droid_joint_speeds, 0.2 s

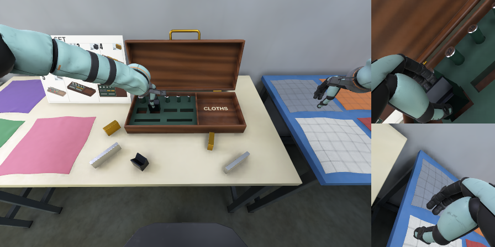R joints 88 100 -84 106 -125 64 -141, 518 -453 182, 0 0 -100, 94 -34 1, 32, tips 13 17 105, 18 62 105, 4 62 105. L joints 114 43 -125 87 82 -42 97, 623 137 80, -1 0 -100, -100 -1 1, 31, tips 13 -17 105, 18 -60 105, 3 -61 105. Torso joints 237. Base. Head 0 43. Camera 146 -2 516, 63 0 -78, 0 -100 0

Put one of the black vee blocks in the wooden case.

[0.00, 0.00, 0.00, 0.00, 0.00, 0.00, 0.00, 0.60, 0.000, 0.000, 0.000, 0.000, 0.000, 0.000, 0.000, 0.000, 0.000, -0.04, -0.02, 0.00, -0.01, -0.06, 0.01, 0.05, 0.81, 0.000, 0.000, 0.000, 0.000, 0.000, 0.000, 0.000, 0.000, 0.000, 0.000, 0.000, 0.000, 0.00, 0.00, 0.00]
